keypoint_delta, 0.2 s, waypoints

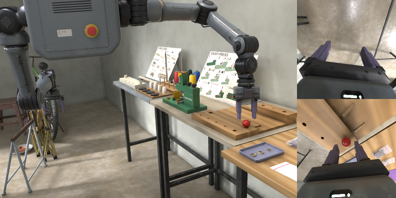R 378 392 1065, -2 99 -14, 99 0 -10, 49. L -583 446 1514, 0 100 0, -98 0 -19, 94. Base. Camera 1268, -2 26 96, 100 7 0

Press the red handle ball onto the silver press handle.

R501519500498499499498500501 L500500500 B500500500
